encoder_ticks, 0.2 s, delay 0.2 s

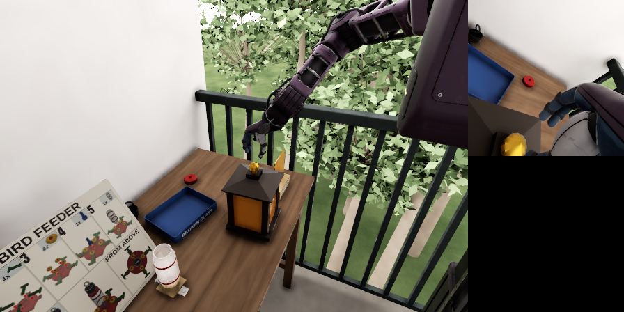R joints 72 47 -116 114 20 -70 110, 454 -169 1037, 0 0 -100, 97 -25 0, 37, tips 13 18 104, 20 67 105, 5 68 104, -8 34 54, -18 33 49. Torso joints 922. Base. Camera 127 430 1450, 47 -70 -53, -84 -54 -4
2870,2578,734,3348,2276,1257,3297,37,13,18,104,20,67,105,5,68,104,-8,34,54,-18,33,49,922,0,0,2048

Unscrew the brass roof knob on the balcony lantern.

2918,2402,617,3241,2460,1121,3674,51,12,8,105,20,71,106,5,71,106,-8,34,55,-18,33,50,921,0,0,2048
